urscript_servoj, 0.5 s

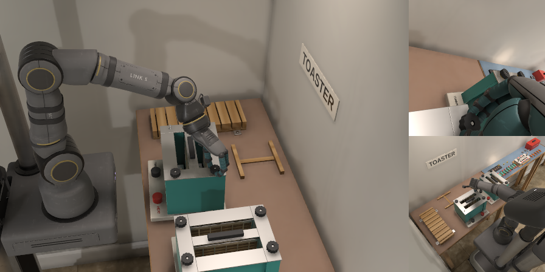R joints -19 -5 -15 121 -43 50 82, 441 -61 167, 0 0 -100, 59 -81 1, 17, tips 12 25 104, 17 55 105, 4 54 105. Torso joints 531. Base. Camera 271 -900 1009, 13 75 -65, 99 -16 0
servoj([-0.3270, -0.0812, -0.2637, 2.1099, -0.7574, 0.8771, 1.4345])
rq_move(200)
set_thumb([0.012, 0.025, 0.104])
set_index([0.017, 0.055, 0.105])
set_middle([0.004, 0.054, 0.105])
set_torso([0.531])
set_base([0.000, 0.000, 0.0000])

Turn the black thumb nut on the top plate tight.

servoj([-0.3269, -0.0816, -0.2631, 2.1107, -0.7571, 0.8885, 1.4408])
rq_move(183)
set_thumb([0.011, 0.022, 0.104])
set_index([0.017, 0.059, 0.105])
set_middle([0.004, 0.057, 0.105])
set_base([0.000, 0.000, 0.0001])
